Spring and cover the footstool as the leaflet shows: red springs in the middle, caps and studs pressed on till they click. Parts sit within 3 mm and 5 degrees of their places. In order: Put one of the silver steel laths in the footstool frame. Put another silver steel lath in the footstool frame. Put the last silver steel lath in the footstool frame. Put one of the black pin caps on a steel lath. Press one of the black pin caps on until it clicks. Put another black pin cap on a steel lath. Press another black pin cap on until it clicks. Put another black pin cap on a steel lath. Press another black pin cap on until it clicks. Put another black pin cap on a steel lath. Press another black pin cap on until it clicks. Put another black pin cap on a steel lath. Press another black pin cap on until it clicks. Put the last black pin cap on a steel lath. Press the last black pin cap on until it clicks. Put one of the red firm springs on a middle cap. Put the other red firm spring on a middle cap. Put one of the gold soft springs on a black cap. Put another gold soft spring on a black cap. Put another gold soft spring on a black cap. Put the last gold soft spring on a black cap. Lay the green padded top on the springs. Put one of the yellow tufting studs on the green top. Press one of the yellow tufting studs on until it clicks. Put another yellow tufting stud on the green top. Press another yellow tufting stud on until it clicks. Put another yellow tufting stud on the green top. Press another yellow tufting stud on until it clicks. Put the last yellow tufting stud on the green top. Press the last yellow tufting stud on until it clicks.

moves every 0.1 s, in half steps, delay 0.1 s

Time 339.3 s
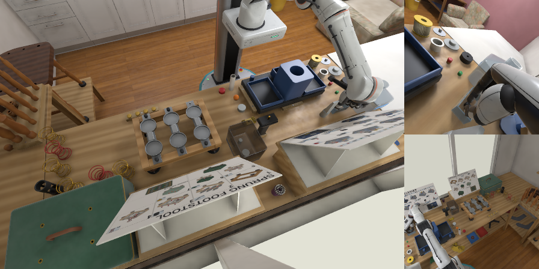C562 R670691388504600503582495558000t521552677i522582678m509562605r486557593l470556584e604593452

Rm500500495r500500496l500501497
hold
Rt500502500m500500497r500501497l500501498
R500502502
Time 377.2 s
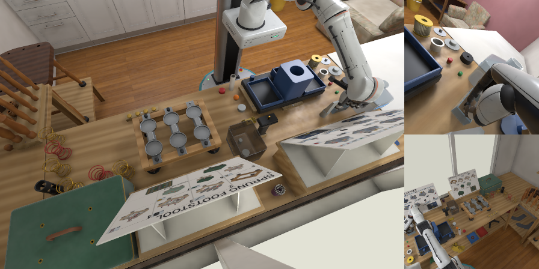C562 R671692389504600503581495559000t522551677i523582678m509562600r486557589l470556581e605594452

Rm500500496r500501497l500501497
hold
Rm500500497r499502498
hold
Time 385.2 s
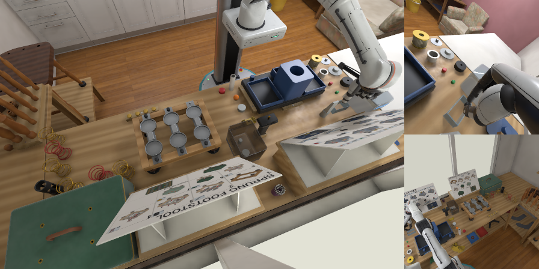C562 R669672388503600502582496557000t521552676i522583678m509562596r486559585l470557577e603584455

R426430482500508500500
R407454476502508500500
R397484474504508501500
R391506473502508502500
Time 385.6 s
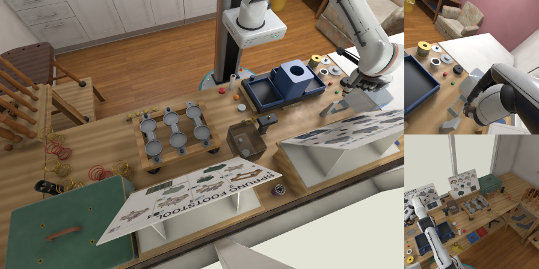C562 R655657384504600501585496552000t521552676i522583678m509562596r486559585l470557577e594575458

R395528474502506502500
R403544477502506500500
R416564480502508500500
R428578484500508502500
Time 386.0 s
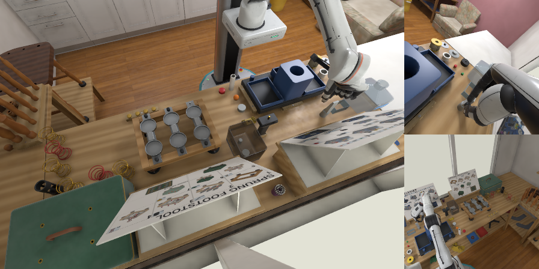C562 R633662378504600502588495548000t521553676i523582678m509562596r486559585l470557577e584575455

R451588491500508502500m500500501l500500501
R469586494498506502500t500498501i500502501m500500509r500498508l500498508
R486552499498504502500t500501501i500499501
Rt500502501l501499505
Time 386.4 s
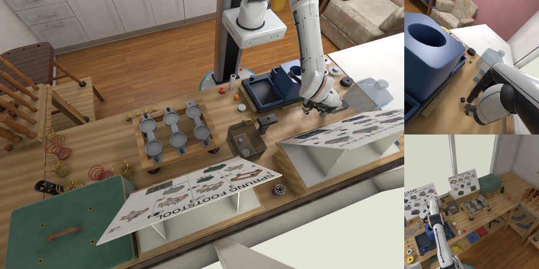C562 R622678376504600503590495543000t521555676i523580677m509562597r486559586l469557578e579581451

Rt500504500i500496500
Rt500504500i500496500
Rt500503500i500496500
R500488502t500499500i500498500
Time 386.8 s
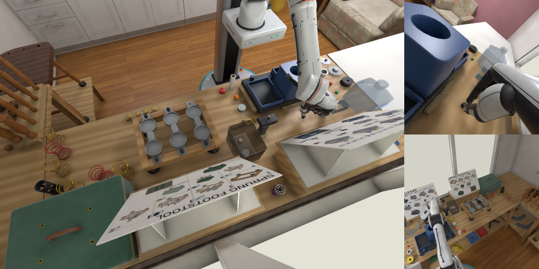C562 R621682375503600502591496542000t521558677i523578678m509562605r486557593l470555585e579581451

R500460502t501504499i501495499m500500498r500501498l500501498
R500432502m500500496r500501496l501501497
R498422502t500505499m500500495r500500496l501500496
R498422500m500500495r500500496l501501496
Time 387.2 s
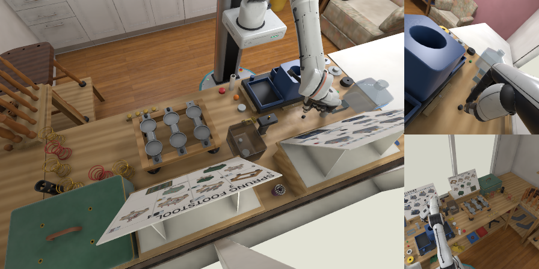C562 R621677375504600501591496542000t521558677i523576678m509562604r486557592l470556584e579577453

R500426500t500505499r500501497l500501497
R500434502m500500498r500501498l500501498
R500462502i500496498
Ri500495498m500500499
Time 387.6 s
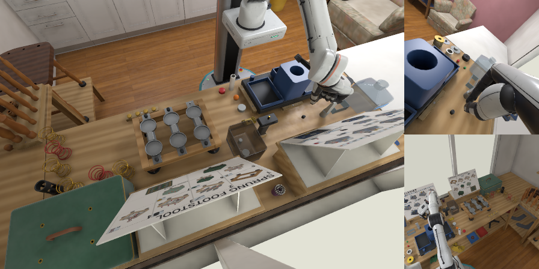C562 R621659375504600501591496542000t521559677i523576679m509562598r486558587l470557579e579572456

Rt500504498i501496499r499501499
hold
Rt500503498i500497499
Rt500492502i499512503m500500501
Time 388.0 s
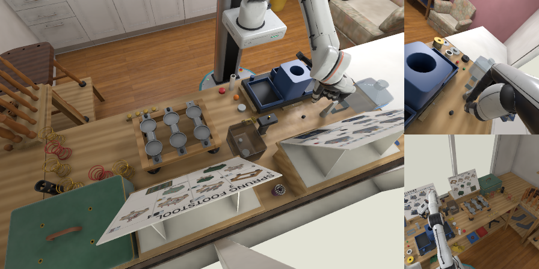C562 R621657375503600501591496542000t521559677i523576679m509562597r486559586l470557578e579572456

R500498502t500475504i498531504m500499503r500500502
Rt500445503i497549502m500498505r500500503l501499502
Rt501441498i499550497m499500507r500501504l500500502
Rt501461496m499500503r500500503l500500504
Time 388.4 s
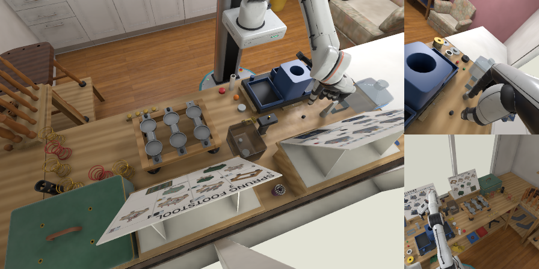C562 R621657375503600501591496542034t521530681i521609683m509561600r486558588l470557579e579573456

Rt500477495i501516497m500501503r500500503
Ri501513496
Ri500509497r500499502l501499501
Ri500505499l501499501
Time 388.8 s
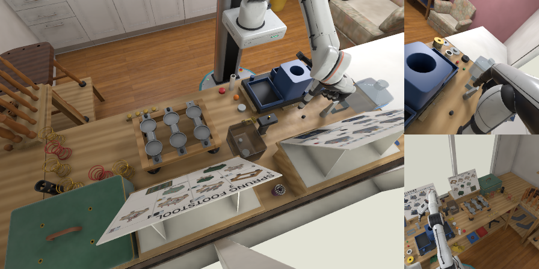C562 R621657375503600501591496542096t521486676i521644678m509562605r486559592l469557583e579573456

Rr500499502l501499501
hold
Rt500508501i500496501
Rt500514502i500492502
